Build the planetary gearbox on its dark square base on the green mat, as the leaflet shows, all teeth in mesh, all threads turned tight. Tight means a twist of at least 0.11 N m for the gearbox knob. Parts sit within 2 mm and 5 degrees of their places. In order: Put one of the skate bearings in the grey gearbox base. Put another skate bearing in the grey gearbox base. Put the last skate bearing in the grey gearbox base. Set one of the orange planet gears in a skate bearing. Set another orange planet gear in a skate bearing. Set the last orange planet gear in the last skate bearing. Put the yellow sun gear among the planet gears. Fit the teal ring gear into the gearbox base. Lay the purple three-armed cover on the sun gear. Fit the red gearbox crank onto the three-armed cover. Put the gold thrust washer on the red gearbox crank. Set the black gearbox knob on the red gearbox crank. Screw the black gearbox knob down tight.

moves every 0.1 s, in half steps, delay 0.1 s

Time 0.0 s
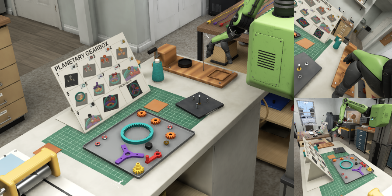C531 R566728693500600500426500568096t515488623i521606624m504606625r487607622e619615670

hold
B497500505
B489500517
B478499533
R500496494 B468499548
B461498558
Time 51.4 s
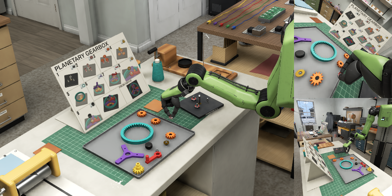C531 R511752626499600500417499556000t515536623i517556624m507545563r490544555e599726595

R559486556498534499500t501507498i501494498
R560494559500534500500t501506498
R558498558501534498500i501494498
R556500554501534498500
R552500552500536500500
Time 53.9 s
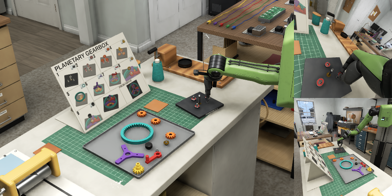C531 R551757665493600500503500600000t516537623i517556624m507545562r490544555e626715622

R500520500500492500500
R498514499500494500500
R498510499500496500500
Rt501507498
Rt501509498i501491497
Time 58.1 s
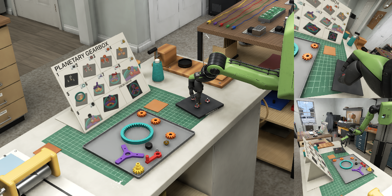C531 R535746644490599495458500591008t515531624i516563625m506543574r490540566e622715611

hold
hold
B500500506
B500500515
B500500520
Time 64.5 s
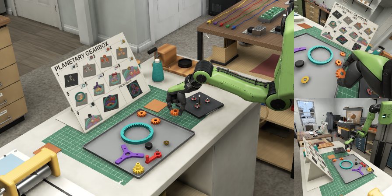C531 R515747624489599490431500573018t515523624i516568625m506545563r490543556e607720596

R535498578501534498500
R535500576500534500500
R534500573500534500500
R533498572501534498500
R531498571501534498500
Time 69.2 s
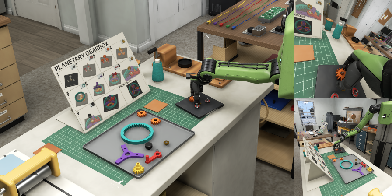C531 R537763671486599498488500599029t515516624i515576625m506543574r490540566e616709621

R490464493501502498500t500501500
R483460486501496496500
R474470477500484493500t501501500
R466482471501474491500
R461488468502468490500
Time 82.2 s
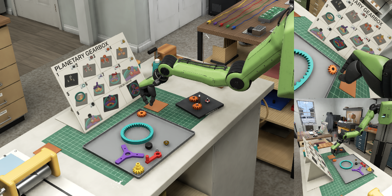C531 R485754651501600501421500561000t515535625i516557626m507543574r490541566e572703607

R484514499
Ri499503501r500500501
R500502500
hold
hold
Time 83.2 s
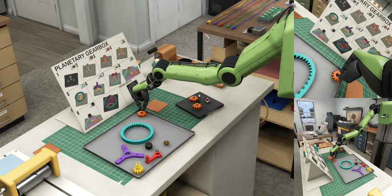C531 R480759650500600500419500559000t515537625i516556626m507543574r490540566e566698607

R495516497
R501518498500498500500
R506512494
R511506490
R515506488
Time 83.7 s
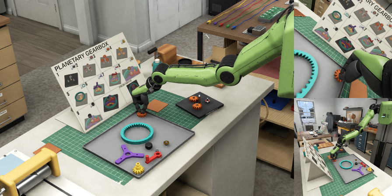C531 R479762649500600500418500557000t515537625i516556626m507543574r490540566e564697606

R515504488
R511500490
R503492495
R501492498
R501496498
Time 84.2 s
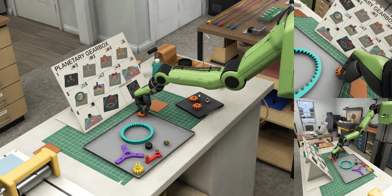C531 R482762647500600500418500557000t515537625i516556626m507543574r490540566e569701605

hold
hold
R500490500t500496500i500504500
R500480500t500488500i499512500
R502470501500502500500t500480500i499520500
R502466501t500482500i499518500
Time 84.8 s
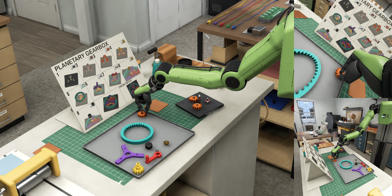C531 R482760646500600500418500557003t515533625i516560626m507543574r490540566e569702605

R502478504500502500500
R506498506500502500500
R505514503
R502520501
R500514500
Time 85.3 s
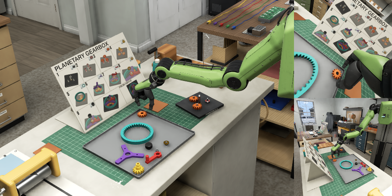C531 R483756648500600500419500559030t515516625i515578626m507543574r490540566e571702605

hold
R499500497
hold
R500498500501498498500
R500484500508490495500
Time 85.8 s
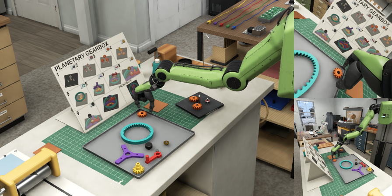C531 R483758647500600500419500559030t515515625i515578626m507543574r490540566e570702605

R500470500513480491500
R502466504515476491500
R505466508517476492500
R509468513520476491500
R511470516520476491500
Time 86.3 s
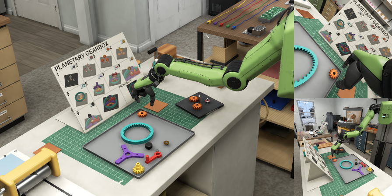C531 R483751649506599512410500544030t515515625i515578626m507543574r490540566e571702605

R513472520519480493500
R515478521519484493500
R517488525513490494500
R516498527509496496500
R510502518
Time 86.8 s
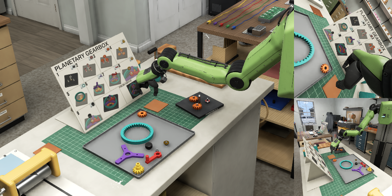C531 R487744655509595530404500528030t515515625i515578626m507543574r490540566e574703608

R505500508
hold
hold
B500500501
B500500510
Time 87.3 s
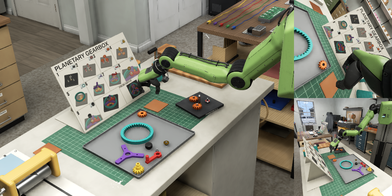C531 R489744658509594532404500527030t515515625i515578626m507543574r490540566e575703609

B500500524
R497500498 B500500534
B500500530
B500500515
R503500502
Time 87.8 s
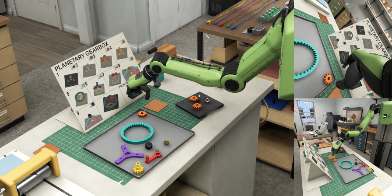C531 R477745645506594532402500519030t515515625i515578626m507543574r490540566e568703605

hold
hold
hold
hold
hold
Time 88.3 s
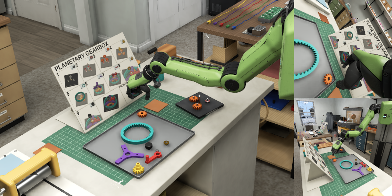C531 R478745646506594532402500519030t515515625i515578626m507543574r490540566e568703605

hold
hold
R500510500e500510500
R498526499e500526500
R500542500e500538500
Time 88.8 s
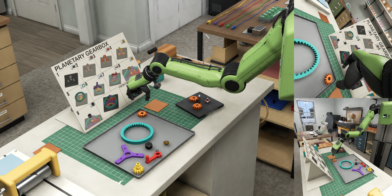C531 R478746646506594532402500519030t515515625i515578626m507543574r490540566e568704605

R500548500e500542500
R500550500e501542498
R500542500e500542500
R500528500e500540500
R500512500e499526502
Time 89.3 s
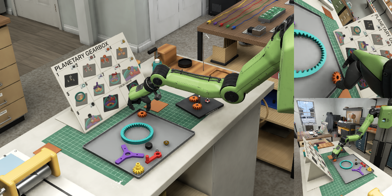C531 R478759646506594532402500519030t515515625i515578626m507543574r490540566e568715604

hold
hold
hold
hold
R504492505507494498500
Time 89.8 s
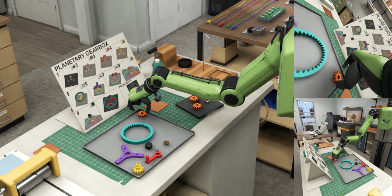C531 R478759646506594532402500519030t515515625i515578626m507543574r490540566e568718605

R507484513514488498500
R509492514513490500500
R509504512
R504506508503498500500
hold
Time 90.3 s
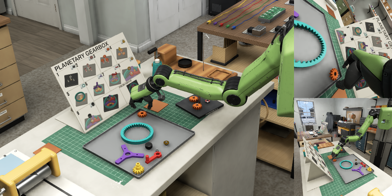C531 R480758649505592540401499513030t515515625i515578626m507543574r490540566e570719606

hold
hold
R499512494503494500500
R499524489506490499500
R499528492503492500500
R500526497
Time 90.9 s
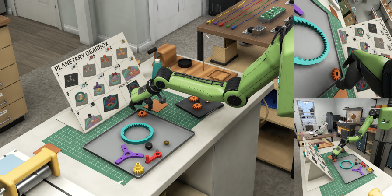C531 R479761648503590542400500508030t515515625i515578626m507543574r490540566e571720605

R500520497500498500500
R500514497
R500514500
hold
Rt502499500
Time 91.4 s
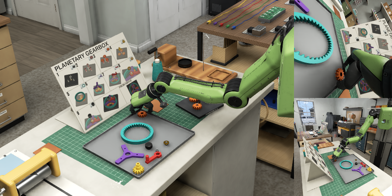C531 R479764648502590543400500506030t513516624i515578626m507543574r490540566e571720604

hold
R502510501t502499500
R502504501t503499501
R502496504500502500500
R502484504
R502474504500504500500t500497500
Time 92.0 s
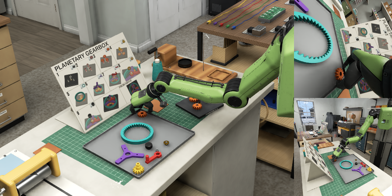C531 R479764648503590543400500507029t516517625i515578626m507543574r490540566e571720605

R500472503t499499500
R500476503
R500488503500502500500t499501500
hold
hold
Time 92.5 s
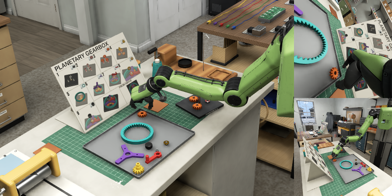C531 R480758649504590543400500509031t516515625i515578626m507543574r490540566e571720606

hold
R502496501497504500500t499505500i500495500
R502494504496508502500i500494500
R502494504t500505500i500494500
R502498501498502499500t500505500i500494500
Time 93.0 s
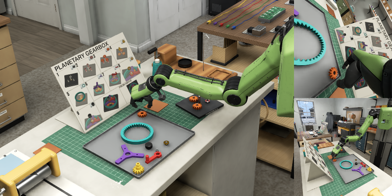C531 R480757650505591541401499513024t515519625i515573626m507543574r490540566e571719606

Rt500505500i500494500
Rt500505500i500493500
Rt500506500i500493500
Rt500506500i500493500
Rt500506500i501493500
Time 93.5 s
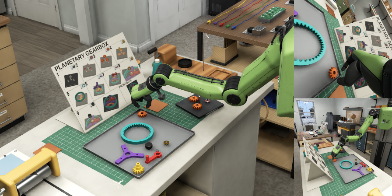C531 R480757650505591540401500513012t515527625i515564626m507543574r490540566e571719606

Rt500506500i501493500
Rt500506500
Rt500506499
Rt500505498i501495498r500500499
Rt500503500i500500499
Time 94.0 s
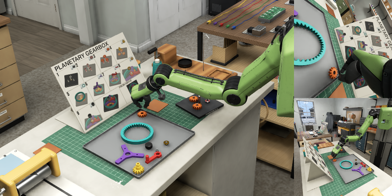C531 R480757650505591540401500513000t515536624i516556626m507543574r490540566e571719606

Ri500501500
hold
Rr500500501
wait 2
R498506496500498500500
R495514494
R494518491500496500500
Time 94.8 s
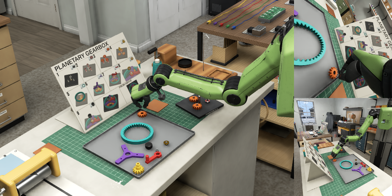C531 R480758650505591540401500513000t515538625i516556626m507543574r490540566e570719606

R496516492
R498518496500498500500
R500518497
R499512492500498500500
R501506486500496500500
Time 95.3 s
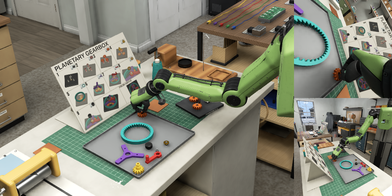C531 R479762648504591540401500510000t515538625i516556625m507543574r490540566e570720605

R501500486
R502494491
hold
hold
hold
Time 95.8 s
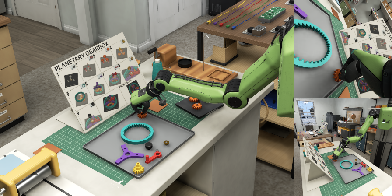C531 R479762646503591541400500509000t515538625i516556626m507543574r490540566e571721604

R500494500
R500482500e500482500
R500464500e500464500
R500452500e500456500
R500450500e499458502
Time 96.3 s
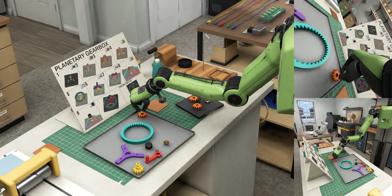C531 R479758646503591541400500509000t515538625i516556626m507543574r490540566e571717604

R500454500e500460500
R500462500e500460500
R500478500e501464498
hold
hold
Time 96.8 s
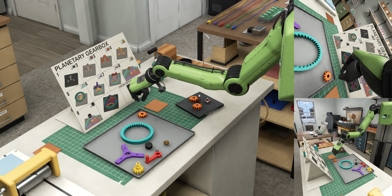C531 R479747646503591541400500509000t515538625i516556626m507543574r490540566e571706604

hold
hold
hold
B500500496
B500500484
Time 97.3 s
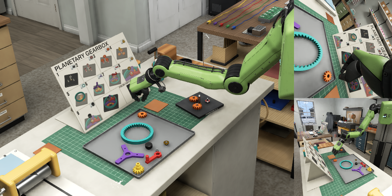C531 R479747646503591541400500509000t515538625i516556626m507543574r490540566e571705604

R500498500 B500500470
R503498502 B500500466
B500500476
hold
R496500495
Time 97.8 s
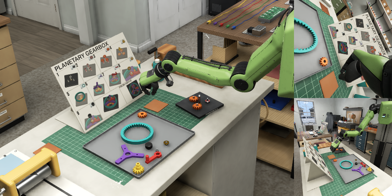C531 R491746658507591540402500517000t515538625i516556626m507543574r490540566e578705608

hold
hold
hold
hold
hold
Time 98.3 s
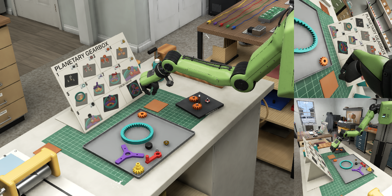C531 R490747658507591540402500517000t515538625i516556626m507543574r490540566e578705608

R498500499
hold
hold
R489504488494500501500t500492500i499508500
R476510475492502502500t500484500i499516500
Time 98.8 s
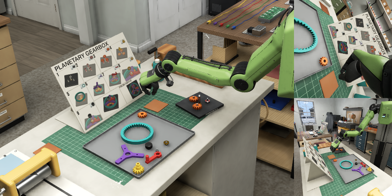C531 R490747658507591540401500517000t515538625i516556626m507543574r490540566e578705608

R463518465486504503500t500479500i499521500
R458528459485504502500
R467532467486504503500
R478534479492504502500
R490530489496502502500
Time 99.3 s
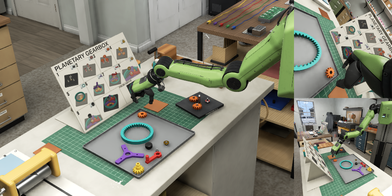C531 R481753649506596529402500520029t515516625i515578626m507543574r490540566e570702604

R496524495499500502500
R501514498
hold
hold
R496512500492510502500
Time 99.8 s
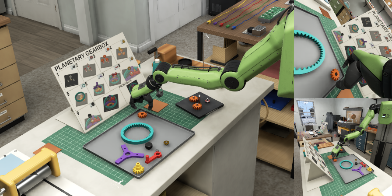C531 R480758648505596527402500521031t515515625i515578626m507543574r490540566e568701603

R494524498485518505500
R494528498489514502500
R498526499
R501518498
R501514498
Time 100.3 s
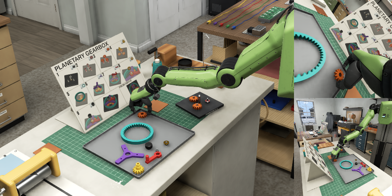C531 R479764647506598519405500530031t515515625i515578626m507543574r490540566e565698604

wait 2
R500502500500500500500
hold
Rt500506500i500495500
hold
Rt500506500i500495500
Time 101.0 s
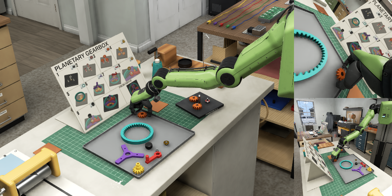C531 R479765647506598519405500530030t515515625i515578626m507543574r490540566e564698604

Rt501506500i500494500
Rt501506500i500494500
Rt501502500i500498500
Rt501509498i501493498r500500499
Rt502516496i502486496m500500497r500500497
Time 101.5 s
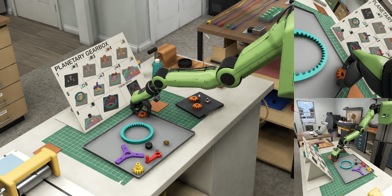C531 R479765647506598519404500530022t515520625i515571626m507543574r490540566e564698604

Rt502521495i502482495
Rm500500497r500500497
Ri502483495m500500497r500500497
Rm500500497r500500497
Rt501513497i501489498m500500497r500500497
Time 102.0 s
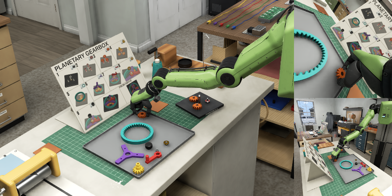C531 R479765647506598519405500530018t515523624i515569625m507543570r490540562e564698604

R500498500t502516496i502486497m500500497r500500497
R500488500t502518495i503484496m500500497
R499474502t501511498i502488498m500500497r500501497
R500460500500502500500t500507499i501492499
R506450502500504500500i500492498m500501498
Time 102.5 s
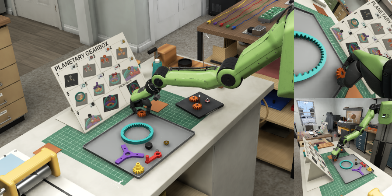C531 R479763647506598519405500530018t515524624i516570625m507543565r490541558e565699604

R525440506500508500500r500501499
R545438512500512500500t501509498i501491498m500501499
R567454517500516500500t501511498i501490498r500502499
R583472522500520500500t501513497i502488497
R592488523500524500500t501515497i502486497
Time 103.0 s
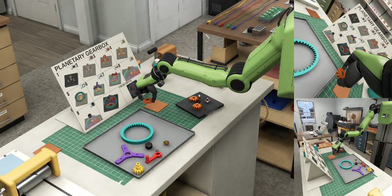C531 R488748649507598519408499538019t515523624i515570625m507544563r490542556e576705605

R596496523498526499500t501517496i502484496
R598500525499526497500t501518495i502482495
R599500527501528498500
R599502527500530500500
R595502525498532499500
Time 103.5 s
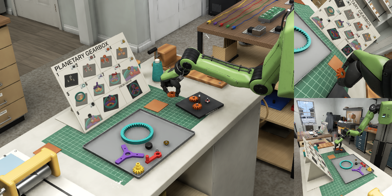C531 R515746656511598516420499559018t515524624i515569625m507545563r490543556e598712611

R594502524499532497500
R589502524501534498500
R583504522500534500500
R574510521500532500500
R560522517499522497500t501514497i502485496
